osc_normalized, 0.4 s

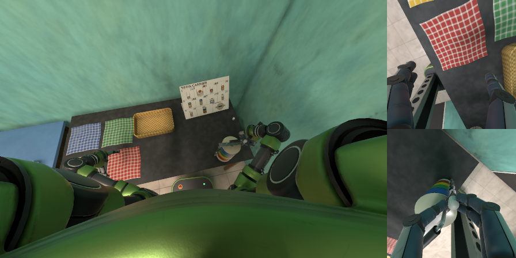R 335 -347 290, 0 -1 -100, -69 -72 0, 15, tips 0 -16 145, 12 17 146, -12 16 147. L 298 471 229, 0 0 -100, 94 -35 0, 126, tips 0 75 145, 12 -74 147, -12 -74 147. Base. Camera 93 -7 1027, 43 -5 -90, -11 -99 0

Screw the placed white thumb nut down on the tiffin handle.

[0.000, 0.000, 0.000, 0.002, -0.007, 0.004, 0.81, 0.000, 0.018, 0.007, 0.000, 0.000, 0.000, 0.000, 0.000, 0.000, 0.002, -0.002, 0.000, 0.000, 0.000, 0.000, -1.00, 0.000, 0.000, 0.000, 0.000, 0.000, 0.000, 0.000, 0.000, 0.000, 0.000, 0.000, 0.000]
